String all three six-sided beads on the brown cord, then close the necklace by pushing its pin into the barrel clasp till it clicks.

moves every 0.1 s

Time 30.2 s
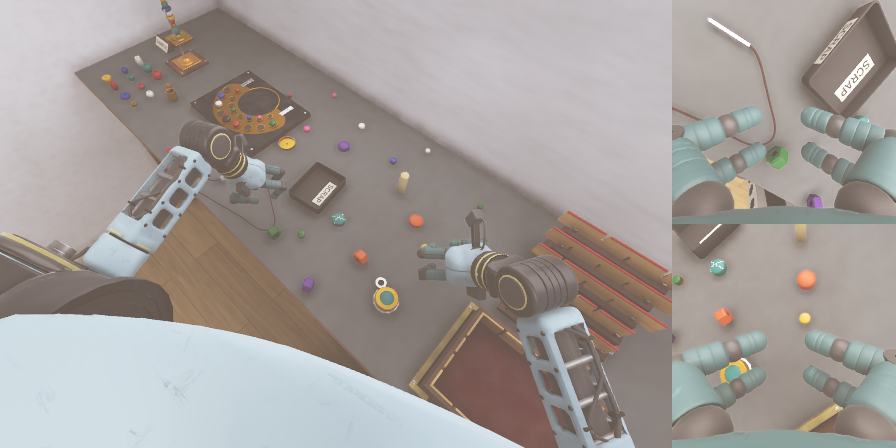C560 R551638311480581556598511518025t519481609i519523610m481524610r481477610e579612208 L458652357527595515594471516026t519519609i519477610m481477610r481522610e413605279 E522560

R550487486491523489500i500495499m500494499r500506499 L494506529479454508500t500496500i500506499m500506499r500494499
R538490489494517491500t500502500i500495500m500495500r500505500 L494509528481454510500i500506500m500505500r500495500
R524494492496512494500t500502499i500499499m500499499r500501499 L494512527483456511500t500497499i500502499m500502499r500498499
R512497495t500504498i500495498m500496498r500504498 L495518521488465510500t500496498i500505497m500505497r500495497
Rt500501500i500499500m500498500r500501500 L497522513493476508500t500501500i500501500m500501500r500499500
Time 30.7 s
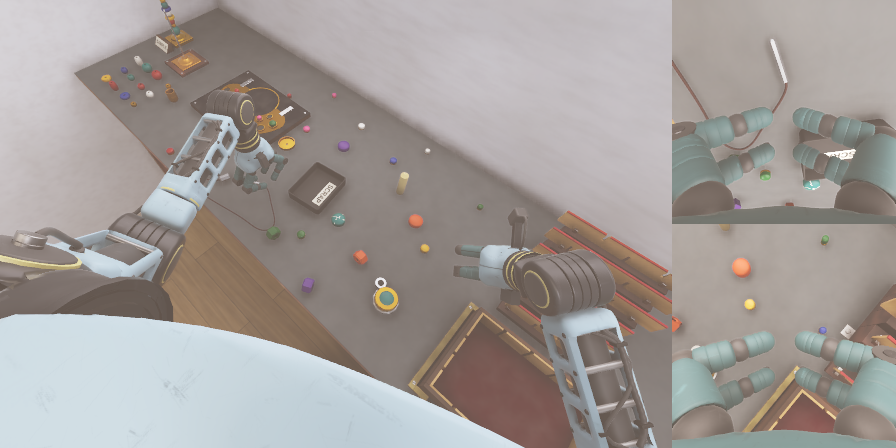C560 R566634307502586551600501494015t519485609i519516609m481517609r481484609e581612208 L455656368511599499568494573015t519514609i519484609m481484609r481516609e430602296 E522560

Rt500499501 L498520506t500502501
Rt500498501 L499515501t500502501
L499508499
hold
L500501499
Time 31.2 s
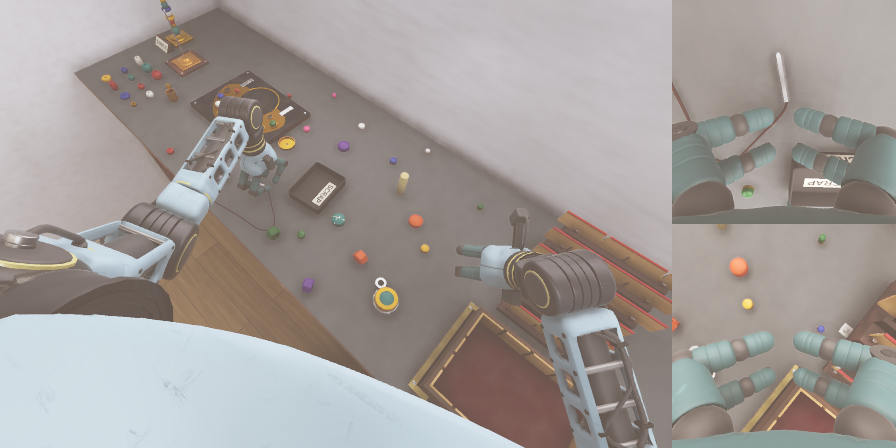C560 R567634306504586550600500492014t519485609i519515609m481516609r481485609e581612208 L454663371506600496557500582014t519515609i519484609m481485609r481515609e433601299 E522560

hold
hold
Re506498502
R500499499e524489505
R500499500e542479508
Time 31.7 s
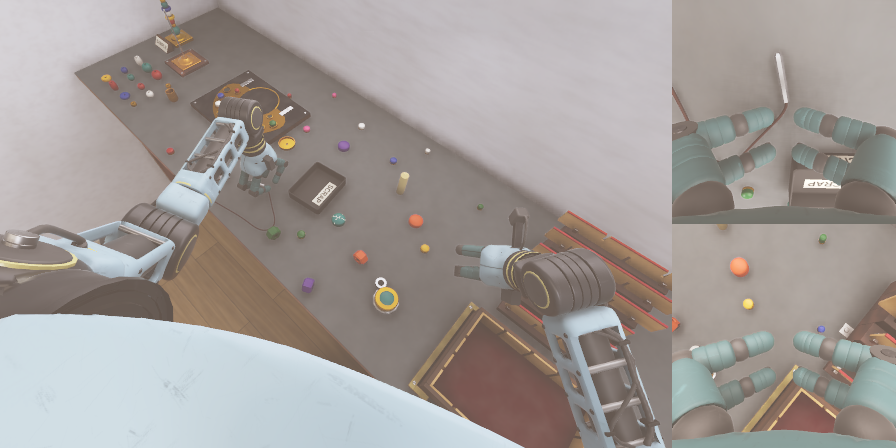C560 R567634307504587550600500492014t519485609i519515609m481516609r481485609e584611209 L454663371506600496557500582014t519515609i519484609m481485609r481515609e433601299 E522560

Re552470512 L500499499
R501500499500500500500e552465514
Re548462516
Re542460517
Re536460517
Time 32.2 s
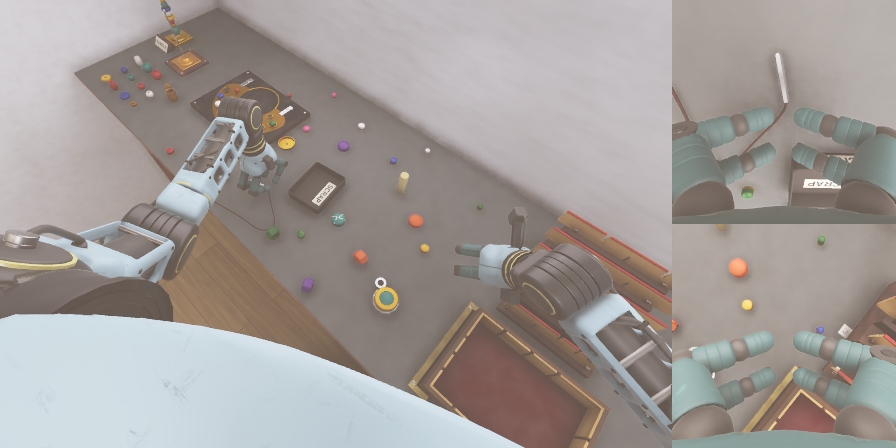C560 R567634307505586550600499492014t519485609i519515609m481515609r481485609e604596215 L454663371506600496557500582014t519515609i519484609m481485609r481515609e433602299 E522560

Re525470513
hold
hold
hold
L500500499
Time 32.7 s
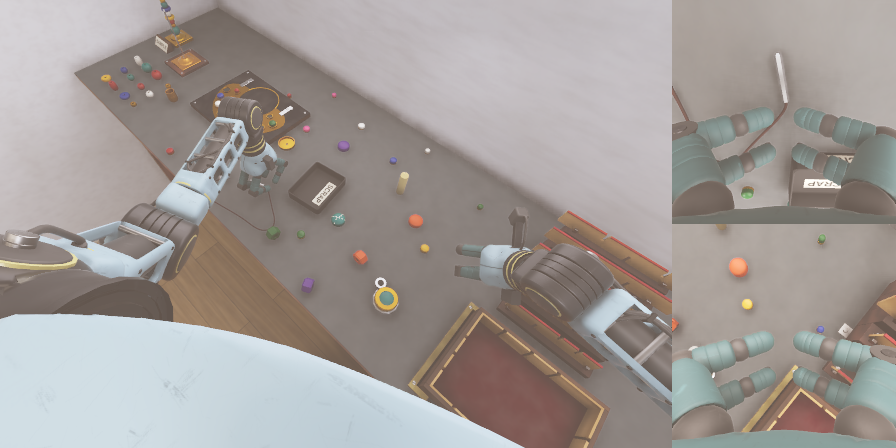C560 R567634306504587550600500492014t519485609i519515609m481515609r481485609e611588218 L454663371506600496557500582014t519515609i519484609m481485609r481515609e433602299 E522560

L500503500
L500507500
L500510500
L500512500
L500510500
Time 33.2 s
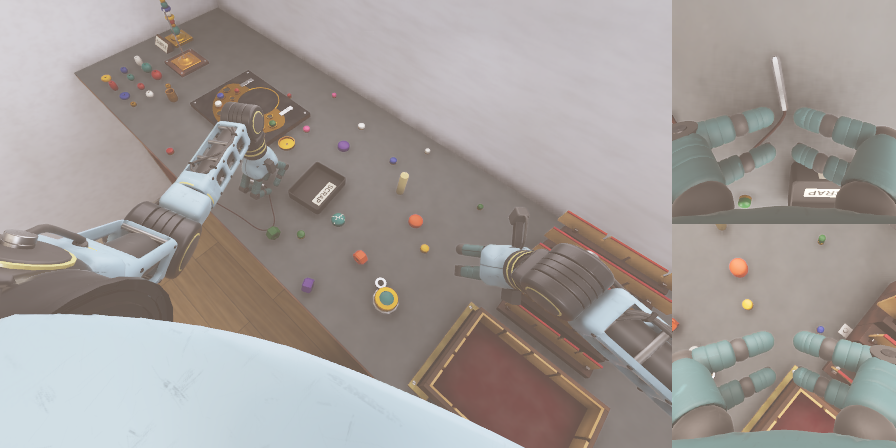C560 R567634307504587550600500492014t519485609i519515609m481515609r481485609e610588218 L454667371506600496557500582014t519515609i519484609m481485609r481515609e434601299 E522560

L500506499
L500502499
L499501499
L499500499
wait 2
L500500499
